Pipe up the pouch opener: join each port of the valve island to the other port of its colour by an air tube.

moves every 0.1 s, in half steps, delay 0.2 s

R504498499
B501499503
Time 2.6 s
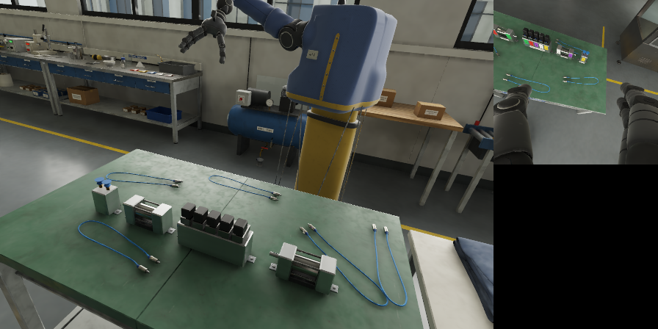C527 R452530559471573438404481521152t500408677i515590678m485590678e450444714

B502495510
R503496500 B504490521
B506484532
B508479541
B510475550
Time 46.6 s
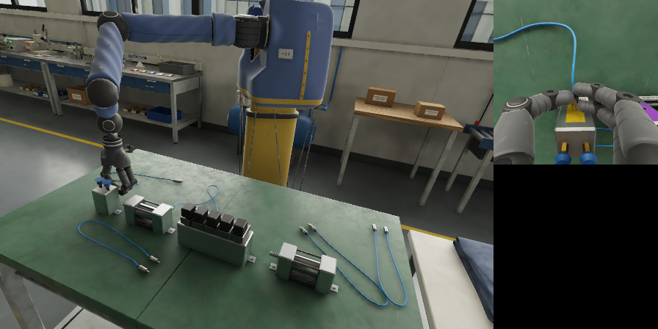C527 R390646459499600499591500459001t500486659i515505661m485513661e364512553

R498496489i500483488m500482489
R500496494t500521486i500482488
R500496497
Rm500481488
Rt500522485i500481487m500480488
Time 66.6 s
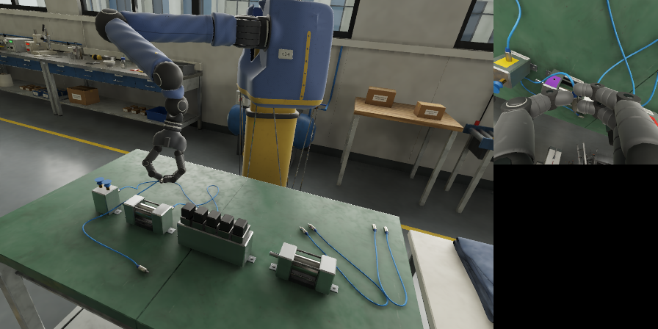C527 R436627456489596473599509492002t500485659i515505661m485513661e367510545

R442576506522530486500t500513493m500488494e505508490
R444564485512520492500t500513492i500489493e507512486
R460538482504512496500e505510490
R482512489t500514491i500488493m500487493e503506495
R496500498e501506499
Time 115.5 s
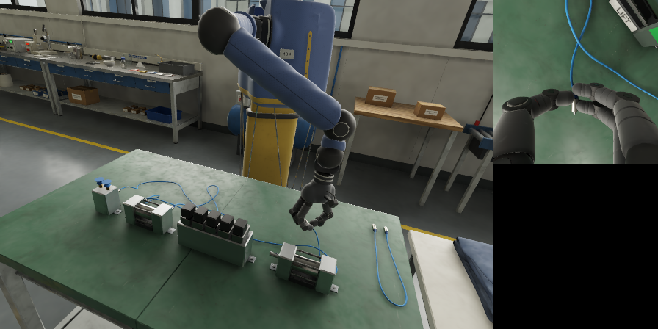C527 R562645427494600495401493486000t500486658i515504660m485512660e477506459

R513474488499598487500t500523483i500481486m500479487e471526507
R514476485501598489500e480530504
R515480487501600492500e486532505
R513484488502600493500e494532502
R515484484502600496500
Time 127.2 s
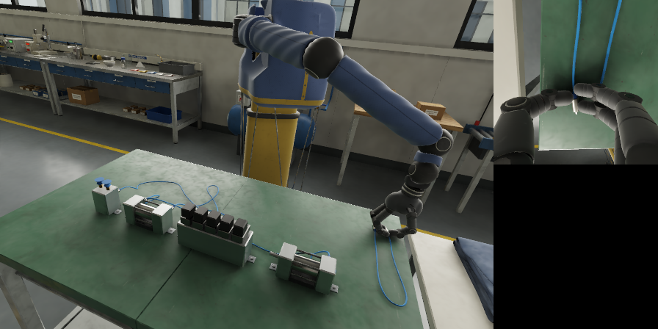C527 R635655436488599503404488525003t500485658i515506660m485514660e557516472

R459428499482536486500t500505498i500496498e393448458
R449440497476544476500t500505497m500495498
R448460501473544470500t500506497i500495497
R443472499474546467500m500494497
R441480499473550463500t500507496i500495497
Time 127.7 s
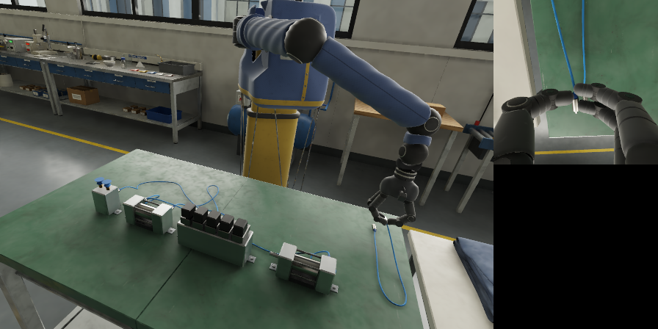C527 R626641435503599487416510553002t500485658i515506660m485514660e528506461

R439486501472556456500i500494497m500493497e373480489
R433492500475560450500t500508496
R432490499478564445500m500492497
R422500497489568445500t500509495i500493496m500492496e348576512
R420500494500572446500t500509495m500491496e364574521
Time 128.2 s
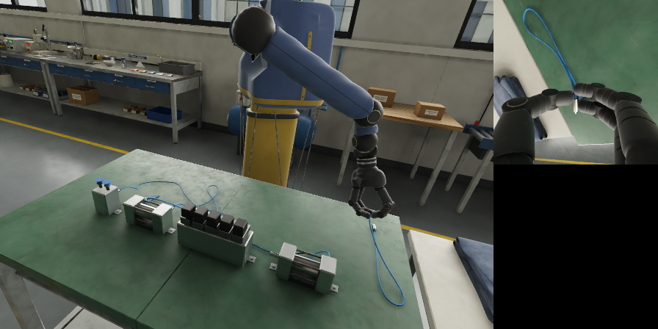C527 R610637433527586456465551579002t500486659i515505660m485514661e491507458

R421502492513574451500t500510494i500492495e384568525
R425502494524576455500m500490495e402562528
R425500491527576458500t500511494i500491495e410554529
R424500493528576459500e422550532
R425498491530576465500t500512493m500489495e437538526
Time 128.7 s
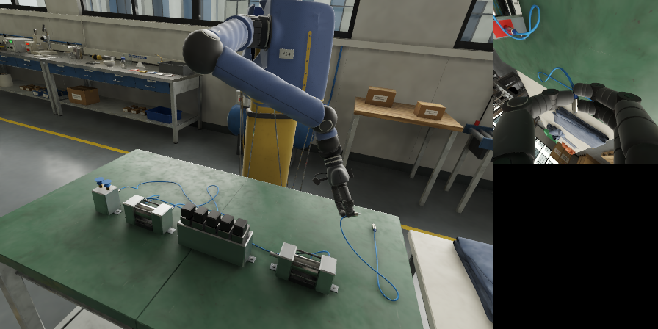C527 R591637431530579447537541583001t500486659i515505660m485514661e462523464

R428498491536576471500i500490494m500489494e459520517
R430498490541576480500t500513492m500488494e483506507
R428500489548576487500e499486499
R429502486551576495500e512480492
R427504484551576500500t500514491i500489493m500487493e519488491
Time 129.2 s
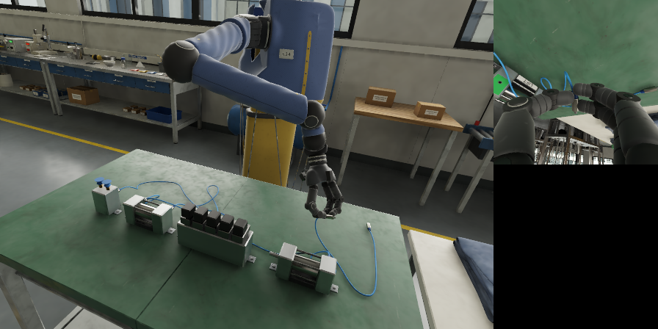C527 R569637428515591460593500536000t500486659i515505660m485514661e451527467

R428514476548574503500t500515491e526478487
R432522459541570504500i500488493m500486493e538470482
R448522450528556505500t500516490m500486492e542466481
R468520451515536502500i500487492e532482488
R484510464504518502500t500517489m500485492
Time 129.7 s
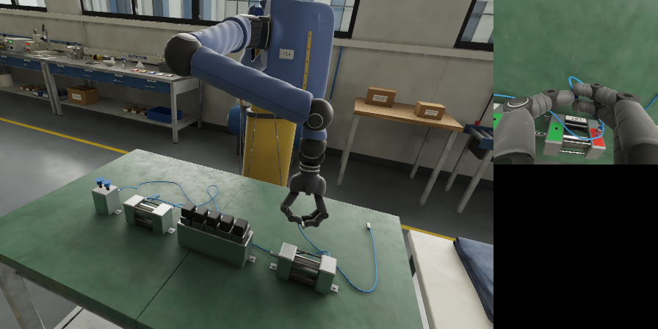C527 R551642420500600491597498477000t500486659i515504660m485513661e457521465

R494504487
Ri500486491m500484491
Rt500514491i500489493m500487493
Rt500512492i500490494m500488494
R499500496500502500500
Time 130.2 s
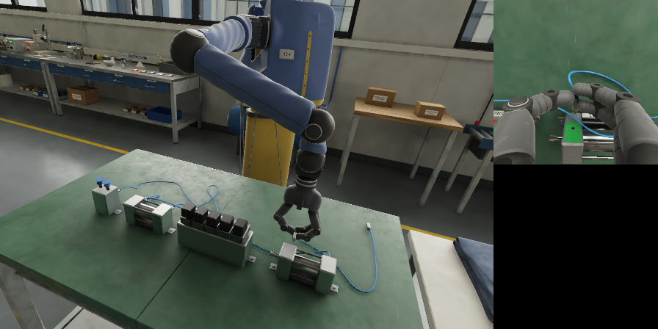C527 R548644414498600495594500465000t500487659i515504660m485513661e459520464

R497500487501504499500
R491500478504506499500
R489502472504508499500
R489502472504508499500
R490500477
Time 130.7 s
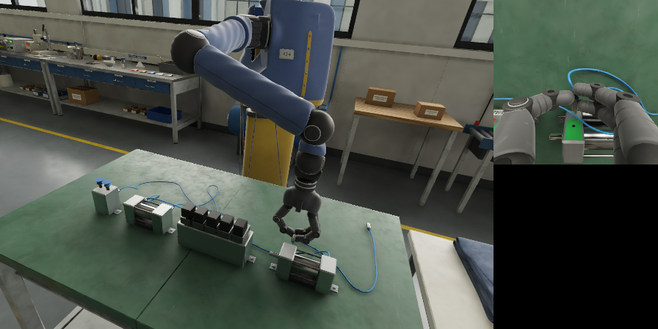C527 R547645410499600497592500462000t500486659i515504660m485513661e460521464

R493498483
R495496486
R494496487
R494496487
R494498487
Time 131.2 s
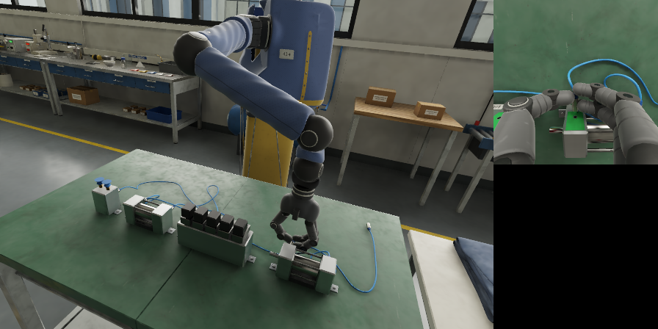C527 R544645404499600499591500459000t500486659i515504660m485513661e462521463

R494498484t500514491i500489493
R493498480t500516490i500487492m500486492
R490498477t500518488i500485490m500484491
R493498483t500520486i500484489m500482490
Rt500523484i500482488m500480489
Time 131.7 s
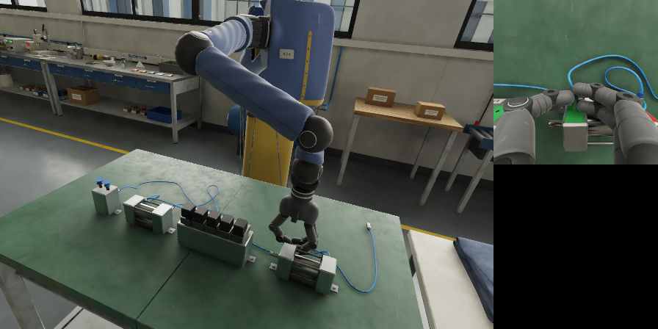C527 R543645402499600499591500460000t500486659i515504660m485513661e463522463

R495498486t500524482i500481486m500479487
R499498493
R499498496t500525482i500481486
R499498496500502500500
hold
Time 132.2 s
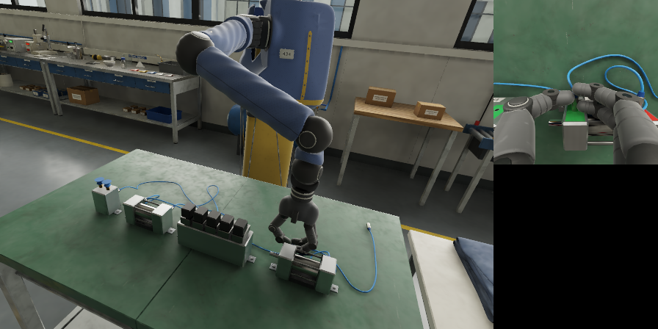C527 R543645402499600499592500460000t500486659i515504660m485513661e462522463

hold
R500498497t500524482
R501498501t500516488i500491491m500486491
R503498503t500501496i500507497m500499497
Rt500492499i500516499m500507499
Rt500490500i500517500m500509500
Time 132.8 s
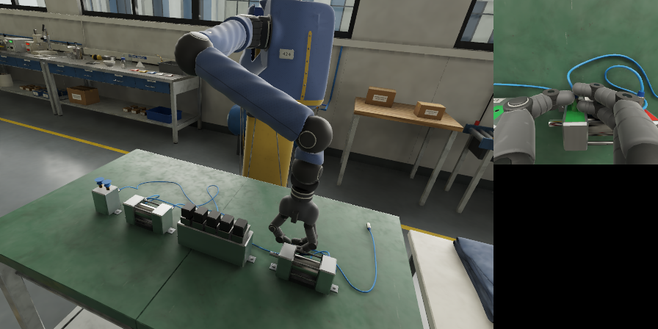C527 R543646402499600499591500459001t500486659i515506660m485513660e462522463

Rt500490502i500514502m500509501
Rt500495501i500506501m500505501
Rt500499500m500501500
Rt500501500i500499500m500499500
hold
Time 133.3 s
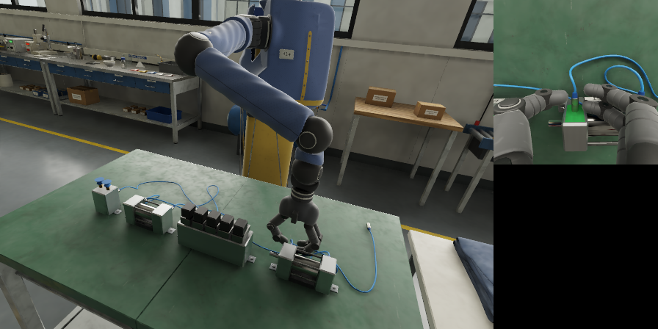C527 R543646402499600499591500459023t500476658i515522660m485522660e462522463

R501492501t500501500
R503486503e506492498
R506472513
R514456531
R527454551494486500500
R546460567483460499500
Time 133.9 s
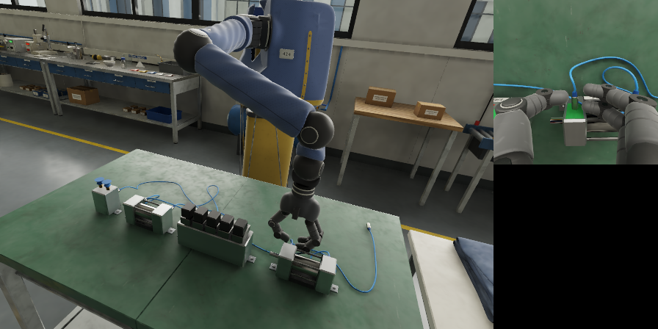C527 R545639406499600498592500460022t500477659i515521660m485521660e460518463

R560474567470440500500e470478508
R565486555459430499500e473484508
R565494544452426500500e474494510
R563498535449426505500e474506507
R560500532450424510500e484508506
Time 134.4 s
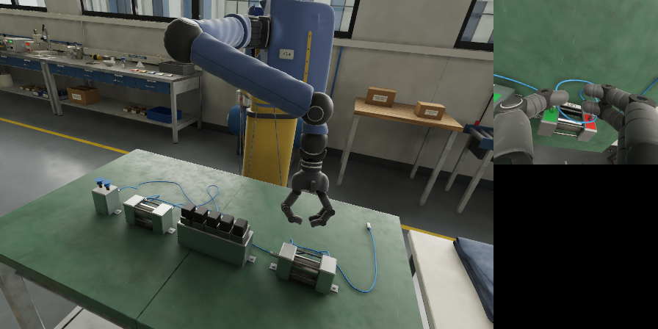C527 R559635418508595471599495511021t500477659i515521660m485521660e453513465

R561500529452424516500e494506502
R561500526457424524500e513496494
R562500525467422532500e535482488
R565500525472420538500e549470483
R564498524475422541500e561462481
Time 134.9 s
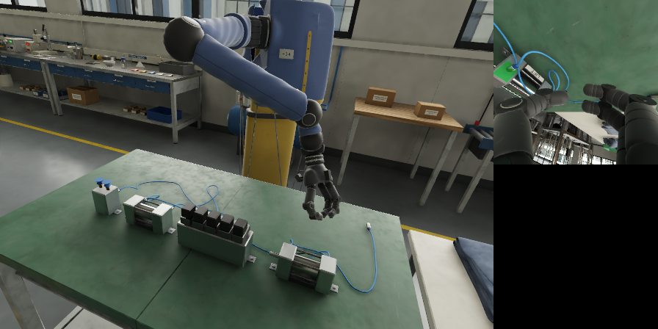C527 R577635426524581447560531574021t500477659i515521660m485521660e457511464

R562498525477422544500e572456482
R564498524480422544500e582450481
R564498524487422546500e579458486
R562496522497424551500e580478488
R564498521510428553500e598474490
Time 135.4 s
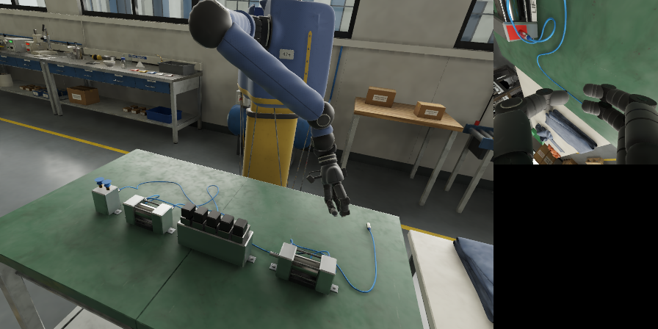C527 R591635432528582450490554583021t500477659i515521660m485521660e478499459

R565500520521430554500e624456495
R567498518529430554500
R565502520535432552500e644502503
R568504520538434546500e634546507
R568512520540438539500e634584512
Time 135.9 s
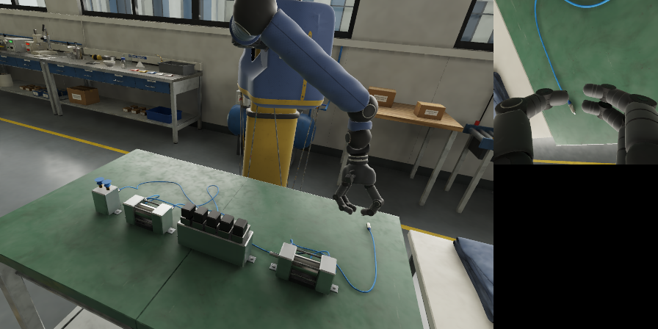C527 R607637437508598480421519559021t500477659i515521660m485521660e510491459

R565516522532448530500e629586519
R555516523520464517500
R540510518508480506500
R516504510
hold
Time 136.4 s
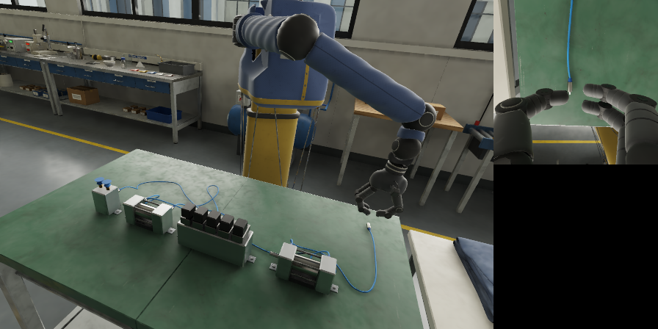C527 R622640443489599503403488523021t500477659i515521660m485521660e537505464

R499498501
hold
hold
R500514497
R498532494499500501500
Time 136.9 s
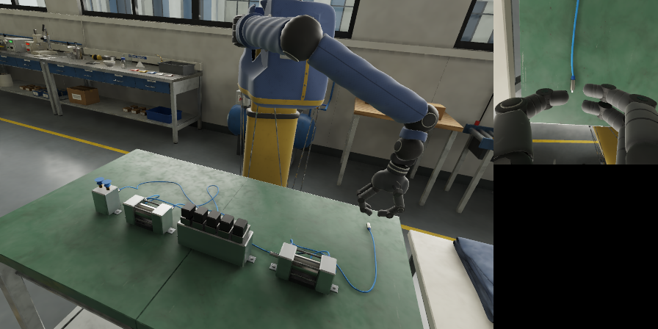C527 R622641443489599503403488523021t500477659i515521660m485521660e538505464

R496552490
R495560488499502501500
R496554493
R499538499
R501522501
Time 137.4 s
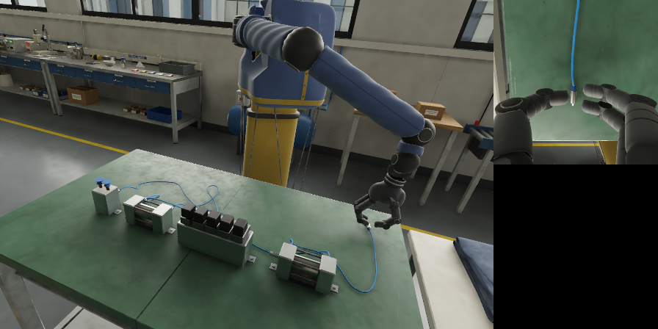C527 R621654440488599503404487523021t500477659i515521660m485521660e540514465

R500512503
hold
R500502503
hold
hold
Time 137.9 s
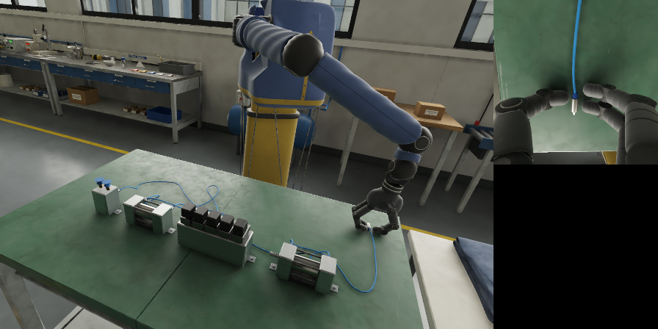C527 R621657440488599502404488524021t500478657i515521660m485521660e541517465

Rt500502501i500496500m500496500
Rt500503501m500495500
Ri500495500m500495500
Rt500503501i500495500m500495500
Rt500503501i500495500m500495500
Rt500503501i500495500m500495500
Rt500503501i500495500m500495500
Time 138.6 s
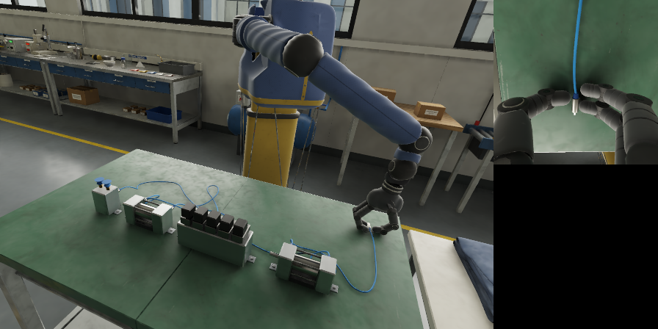C527 R621657440488599502404488524012t500481658i515515660m485515660e541517465

Rt500504501i500495500m500500499
Rt500499501i500495501m500501500
Rt500503498i500498499m500496498
Rt500512493i500491494m500487494
Rt500521487i500485489m500481489
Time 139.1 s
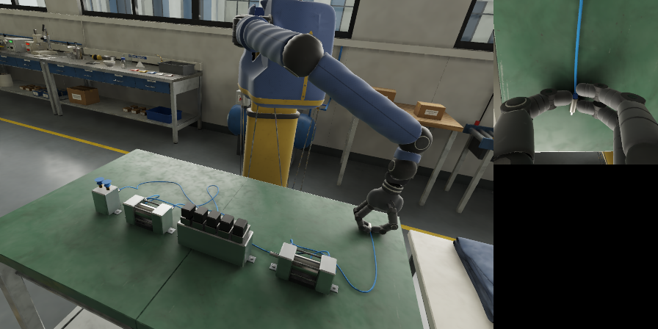C527 R621657440488599502404488524005t500483658i515508660m485513660e541517465

Rt500522486i500483489m500480488
R500494503t500522486m500480489
R500488503i500485490
R500476503t500522485i500485490m500479488
R497462503499502499500t500521486i500485491m500479489
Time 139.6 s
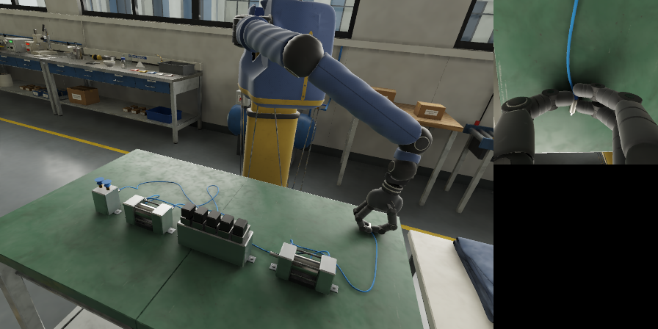C527 R621657440488599503404488524000t500486657i515505658m485511659e541516465

R483442502495514497500t500518488i500488492m500481490
R466430504489528494500t500515491i500490494m500484493e430454482
R447438504481538485500t500512493i500492495m500486494e391450476
R437454505474544477500e365466478
R429470507470548473500
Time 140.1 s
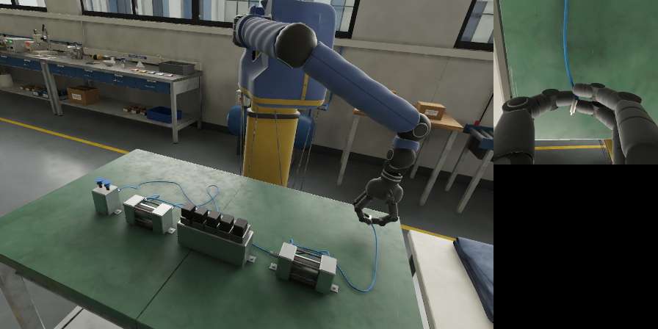C527 R616643440492600497407494537000t500486658i515505659m485511660e525505461

R430472503471552467500t500513492
R429488507473554463500t500515491i500491494m500485492
R422492505474560459500t500517489i500489492m500483491
R417496506479564455500t500519487i500487491m500482489e349548519
R415498503487570455500t500521486i500485490m500480488e355552527
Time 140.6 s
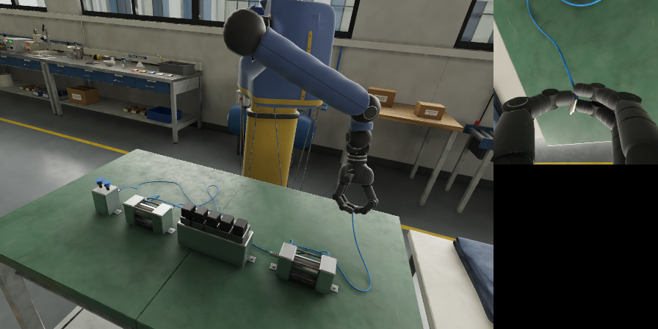C527 R598637440514594470438532571000t500486659i515505660m485510661e485508458

R413500505497572457500t500523484i500483489m500478487e370556535
R415496500507574462500t500524483i500483488m500477486e390546536
R416506505515574465500e407540534
R419498499519576467500i500483488m500476486e420528533
R418500501520576469500e426522534
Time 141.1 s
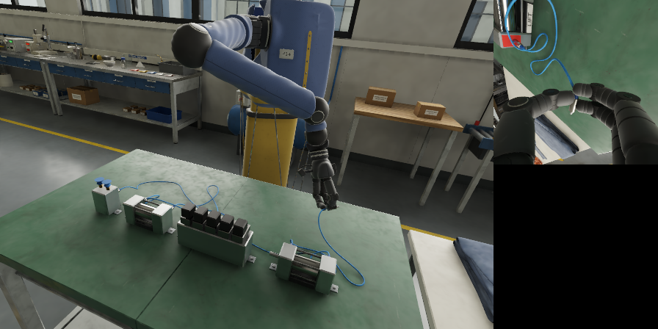C527 R575637439522586453509546588000t500487659i515504660m485511661e453519466

R418498501520578471500e433516530
R416498502523578474500e447498525
R418496501527578482500e469482514
R421496498532578491500e484478503
R422498497536578498500e501488499
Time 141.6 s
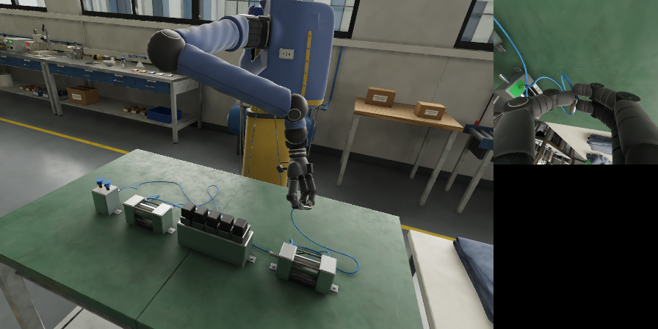C527 R552637439514590458575518564000t500487659i515504660m485510661e437520472

R419500497538576507500e519470488
R417504496536574514500e540430476
R415508492533574516500e553420472
R421516474526568517500
R430524457519560515500
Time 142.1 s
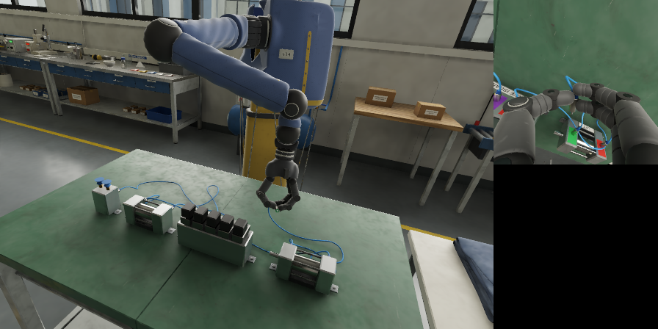C527 R527639437488599489599511497000t500486659i515504660m485510661e442508469

R449526452511542512500
R472520456504524507500
R490510474500510503500
Re520482493
Re515480492
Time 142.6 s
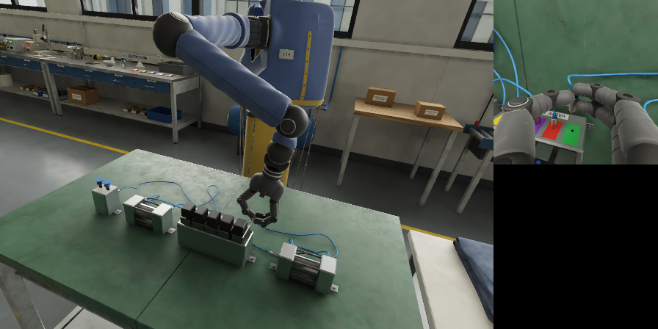C527 R515645427479598504592521466000t500487659i515504660m485510661e447511467

hold
hold
R500498500
R496498493503496500500
R493498483504492499500
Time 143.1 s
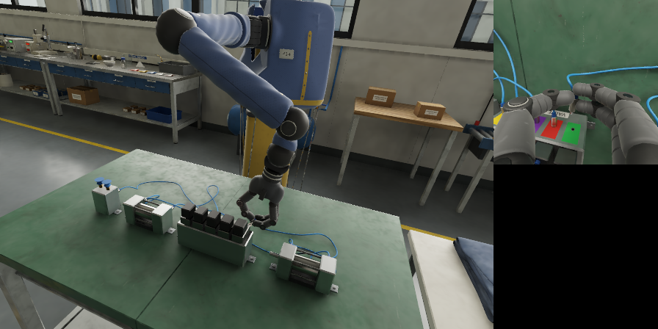C527 R515645426479598503592521466000t500487659i515504660m485510661e449508467

R490502474509488498500
R488504471512484495500
R490502474510486496500
R491498478
R494496484500498500500
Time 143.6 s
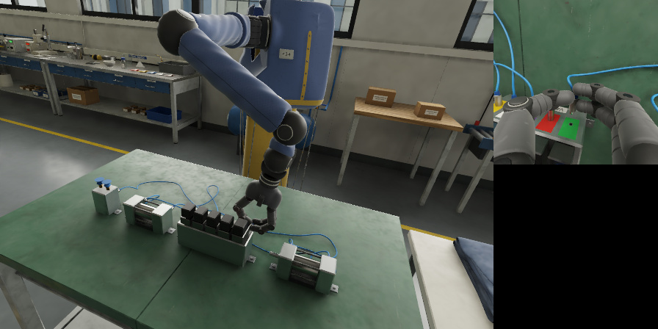C527 R512646420481598509595521476000t500487659i515504660m485510661e451509466

R494496487
R497496487
R495496486
R495496486
R494498484
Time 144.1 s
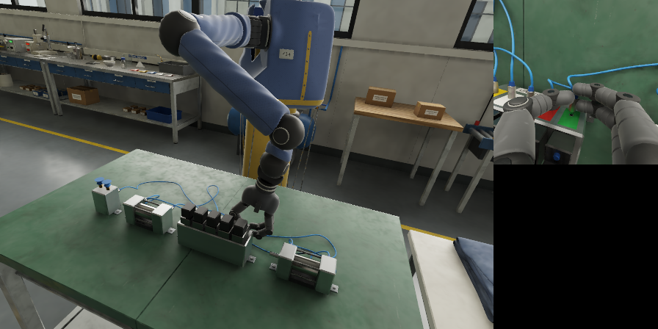C527 R511646416481598509595521478000t500487659i515504660m485510661e452509465

R491498481
R491498481
R493498480
R494498481
R498498489
